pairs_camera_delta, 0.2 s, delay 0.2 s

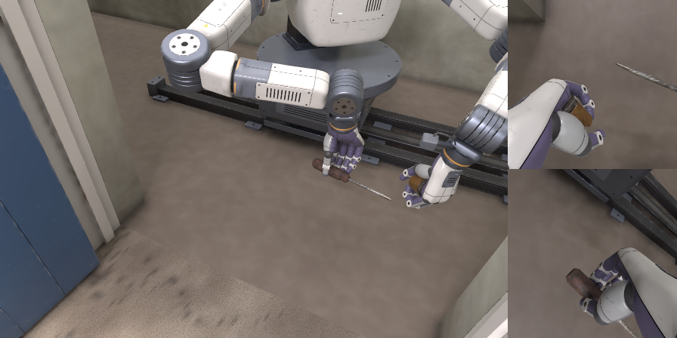R 180 1 854, -19 91 37, 52 -23 83, 16, tips 16 31 124, 18 62 125, 5 60 125, -13 58 121, -28 59 109. L 354 38 832, -30 3 95, -4 -100 2, 11, tips 15 -29 124, 22 -52 99, 3 -58 116, -12 -51 94, -20 -31 79. Base. Camera 746, 1 -74 -67

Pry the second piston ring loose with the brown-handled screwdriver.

R: position x=+14 y=-23 z=+0 rotation rx=-6.3 ry=-11.7 rz=+4.6 grip=-15 thumb thumb_x=+0 thumb_y=+38 thumb_z=-18 index index_x=+2 index_y=-26 index_z=-11 middle middle_x=+0 middle_y=-9 middle_z=-4 ring ring_x=+1 ring_y=-4 ring_z=-2 little little_x=+0 little_y=+0 little_z=+0 | L: position x=+0 y=+0 z=+0 rotation rx=-0.1 ry=+0.0 rz=+0.0 grip=+8 thumb thumb_x=-2 thumb_y=+9 thumb_z=+2 index index_x=+0 index_y=+1 index_z=-1 middle middle_x=+0 middle_y=+1 middle_z=+0 ring ring_x=+0 ring_y=+3 ring_z=-3 little little_x=-1 little_y=-9 little_z=+12 | base forward=+0 left=+0 turn_left=+0.0
